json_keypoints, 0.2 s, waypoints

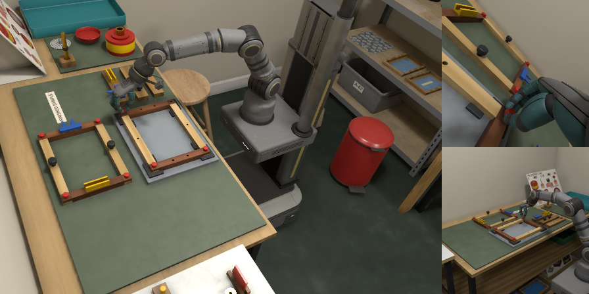R 614 -35 67, 2 -1 -100, 100 -6 2, 7, tips 12 29 104, 20 47 105, 6 51 105. Base. Camera 960 970 985, -43 -56 -71, -86 50 13
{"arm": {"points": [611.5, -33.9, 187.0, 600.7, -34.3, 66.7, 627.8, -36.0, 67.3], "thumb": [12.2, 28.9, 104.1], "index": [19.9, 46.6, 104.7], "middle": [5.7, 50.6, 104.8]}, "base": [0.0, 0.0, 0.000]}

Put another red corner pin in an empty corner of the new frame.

{"arm": {"points": [611.6, -33.7, 180.4, 604.0, -34.2, 60.2, 623.9, -35.5, 60.6], "thumb": [14.2, 44.9, 98.6], "index": [18.9, 40.7, 102.8], "middle": [4.7, 42.1, 100.8]}, "base": [0.0, 0.1, 0.000]}
